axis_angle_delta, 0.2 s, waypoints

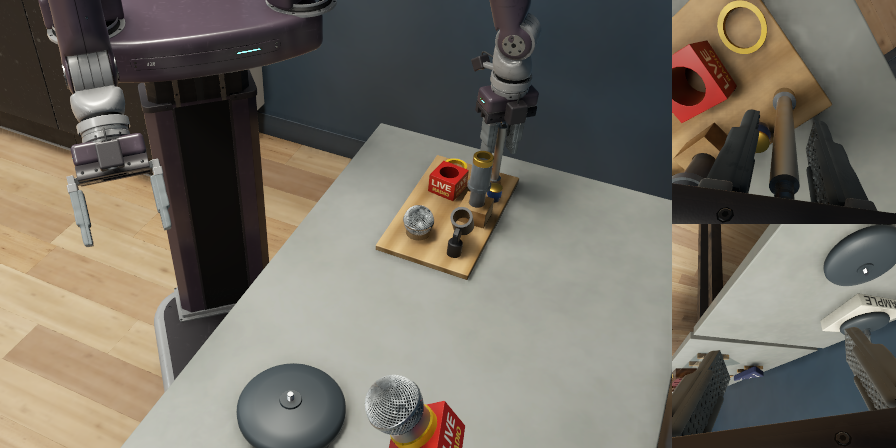R 509 -173 230, 72 3 -69, -5 100 0, 94. L 312 494 97, 0 0 -100, 0 100 0, 40. Base. Camera 1344 -122 921, -72 21 -66, 28 96 0

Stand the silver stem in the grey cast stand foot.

right position: 0.0 0.0 0.0
left position: 0.1 0.0 0.0; rotation: -0.69 0.72 0.01 0.1; gripper: 1.0
